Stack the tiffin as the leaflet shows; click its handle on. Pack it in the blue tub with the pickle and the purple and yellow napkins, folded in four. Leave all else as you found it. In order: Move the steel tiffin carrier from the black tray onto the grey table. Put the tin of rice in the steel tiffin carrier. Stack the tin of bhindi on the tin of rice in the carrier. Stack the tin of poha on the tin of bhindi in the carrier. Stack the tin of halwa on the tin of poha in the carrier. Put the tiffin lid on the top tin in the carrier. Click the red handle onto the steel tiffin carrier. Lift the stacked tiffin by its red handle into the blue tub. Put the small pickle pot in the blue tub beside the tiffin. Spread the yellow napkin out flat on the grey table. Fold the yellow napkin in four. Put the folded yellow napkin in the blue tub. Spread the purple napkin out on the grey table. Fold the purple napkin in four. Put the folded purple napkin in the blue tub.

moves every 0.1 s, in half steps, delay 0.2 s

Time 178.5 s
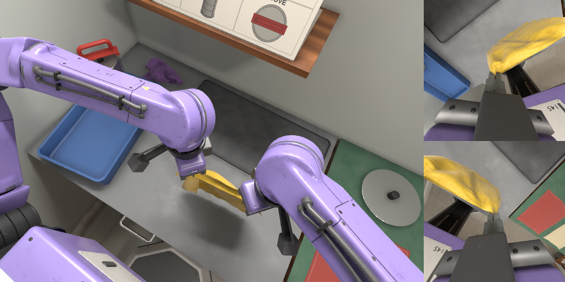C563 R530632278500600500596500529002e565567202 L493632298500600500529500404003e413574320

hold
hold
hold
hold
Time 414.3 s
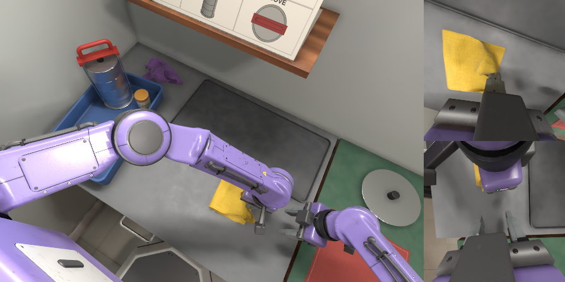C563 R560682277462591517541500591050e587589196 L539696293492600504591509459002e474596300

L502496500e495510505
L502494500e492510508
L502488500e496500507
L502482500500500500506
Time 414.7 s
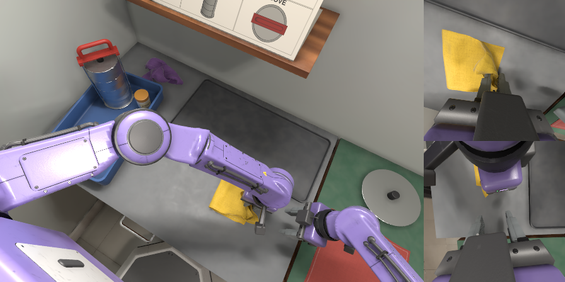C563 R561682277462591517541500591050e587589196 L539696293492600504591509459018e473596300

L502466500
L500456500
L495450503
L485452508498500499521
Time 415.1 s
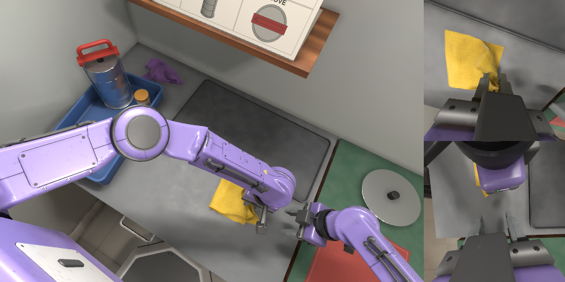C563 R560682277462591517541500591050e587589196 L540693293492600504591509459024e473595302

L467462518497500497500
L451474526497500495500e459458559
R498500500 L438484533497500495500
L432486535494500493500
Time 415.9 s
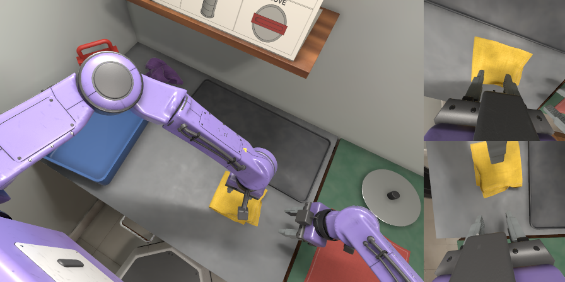C563 R560682277462591517541500591050e587589196 L527683300497600502591503459045e462581317

L465494519
hold
L494500501
hold
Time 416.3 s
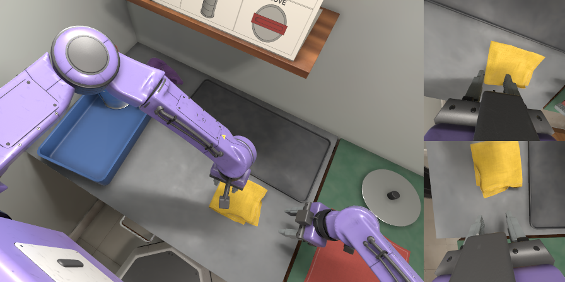C563 R560682277462591517541500591050e587589196 L519681305500600500591500459045e453577324

hold
hold
R497500503498508499494 L491500504
R496500507495518495500 L480500509
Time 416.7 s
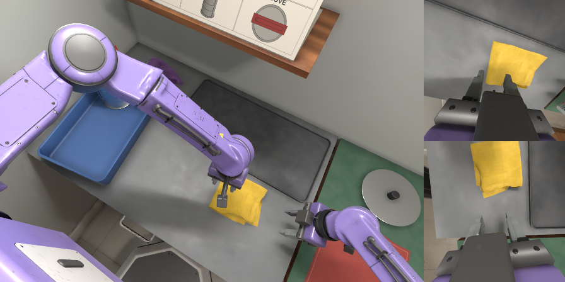C563 R560682277462591517541500591050e587589196 L518681305500600500591500459045e453576324

R493500512492528492500 L469500516
R490500517491536490500 L459498518
R488500517489540488500 L456498521e460490522
R488502517489544488500 L452500522
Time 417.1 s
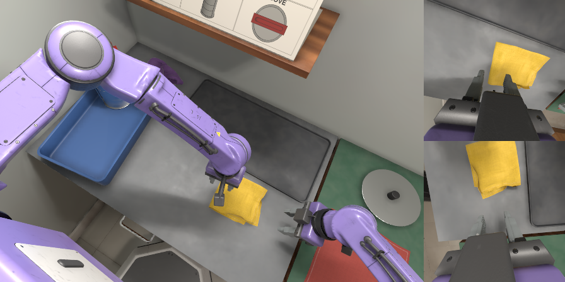C563 R560682278465592518548501588044e587588197 L515681306499600500591500459045e451576325

R489502515489544486500 L454500521
R490500517489544486500e498486533 L454500521
R489500515489542486500e496492536 L456500521
R489502515489542488500e495492540 L454500521500498500500
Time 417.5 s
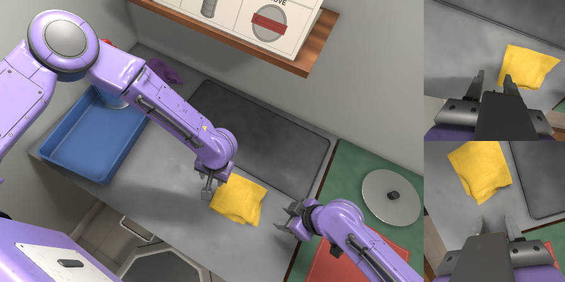C563 R558683281476595519568503573044e587586201 L508681309500600500591500459045e445574328

R487502515489544488500e494486545 L454500521
R487502515489544490500e492488545 L454498521
R485502516488544495500 L459498518
R483506514490544500500 L464500515
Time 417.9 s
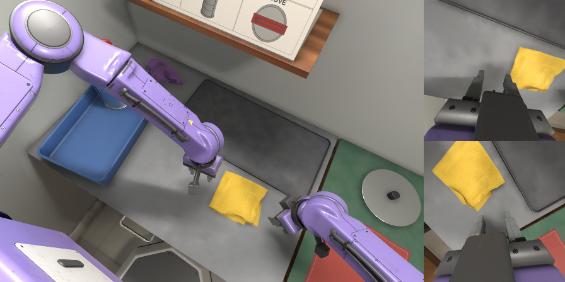C563 R556683283487598517584501555044e586584207 L500681313500600500591500459045e438572331

R483508514491544504500 L480500509
R483510514491546504500
R483508514491546504500 L499500502500500500500
R481508515491546504500e490502535 L498500500
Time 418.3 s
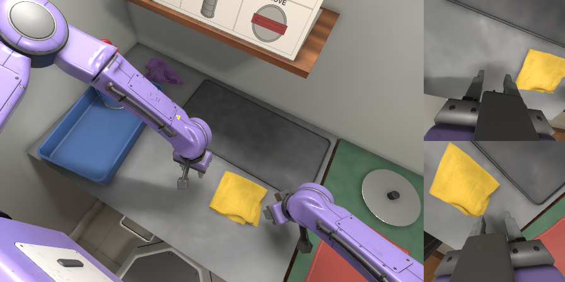C563 R553684286493599514595503532044e585582214 L494681316500600500591500460045e433570332

R479508515491544506500e489506531
R479508515491544506500e488508534
R481508515491544506500e489504529
R480508513491544504500e487502532
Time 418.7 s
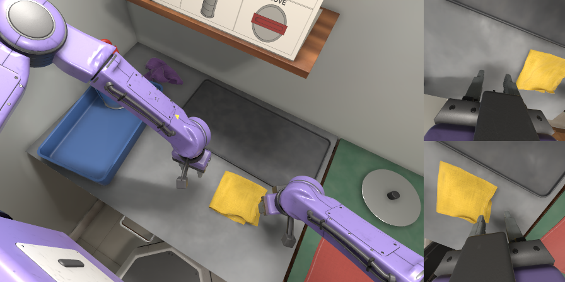C563 R551685288493599510600506506044e583582220 L494681316500600500591500460045e433570333

R480510513491544504500e487506530
R480510513491544504500
R482508512491540504500 L500500500
R484506512493532504500
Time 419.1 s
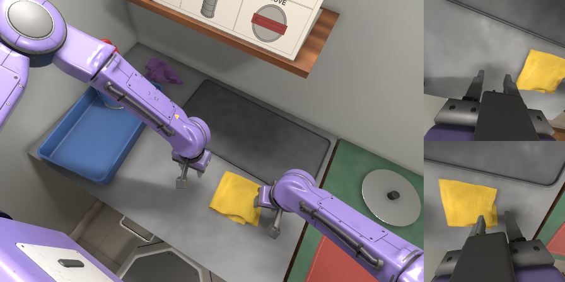C563 R547687291493599507598509480044e581583226 L494681316500600500591500460045e433570333

R492504508497520503500
hold
hold
hold
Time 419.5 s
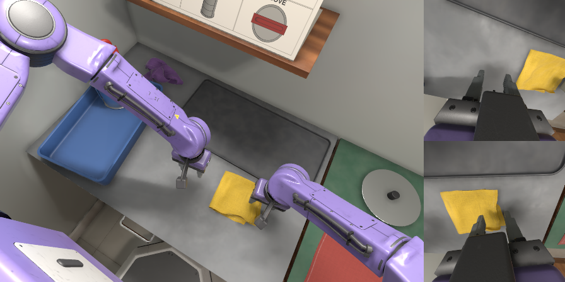C563 R545688293491600504591509461044e579584230 L494681316500600500591500460045e433570333

R500502500500500500500
R500506498
R498514499
R497522497
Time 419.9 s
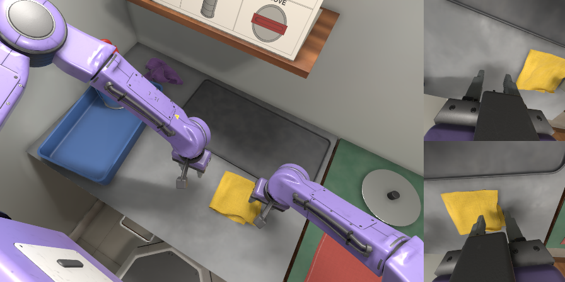C563 R545688293491600504591510459044e579584230 L494681316500600500591500460045e433570333

R497528497500498500500
R497532497
R497532497500498498500
R497530497
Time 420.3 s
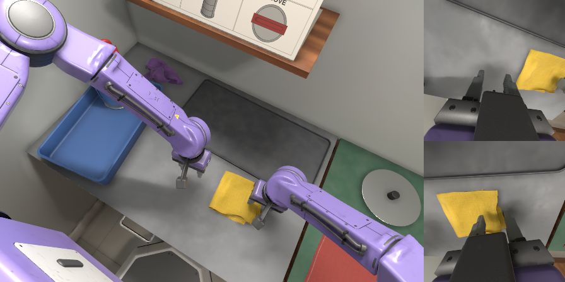C563 R544692292491600504591510460044e578585231 L494681316500600500591500460045e433570333

R500522498
R500514500
R500508500
hold
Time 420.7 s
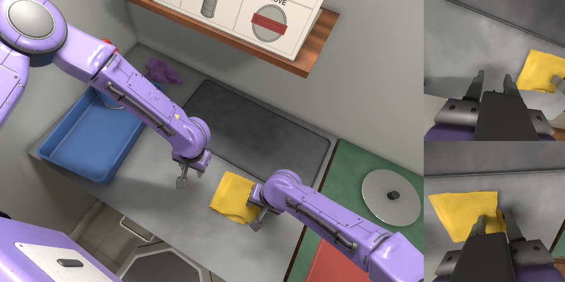C563 R544697292492600503591509460044e577588232 L494681316500600500591500460045e433570333

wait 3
R500502500
R500504500
R500506500
R498508500
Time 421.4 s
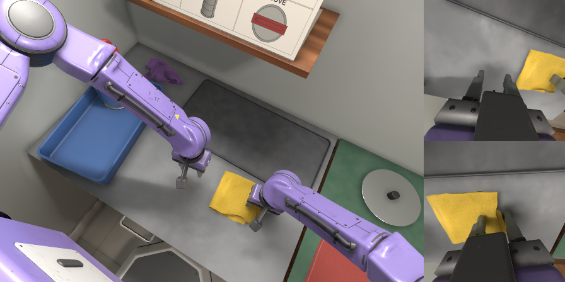C563 R544697292492600504591509460044e577588233 L494681316500600500591500460045e433570333

R498508500
R498508500
R500508500
R500508500500500500494
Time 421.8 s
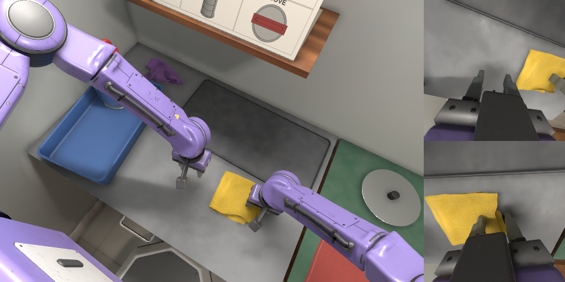C563 R544699292492600504591509460044e577589233 L494681316500600500591500460045e433570333

R498506500
R490504502500500502493
R489504505
R487504505501498504493
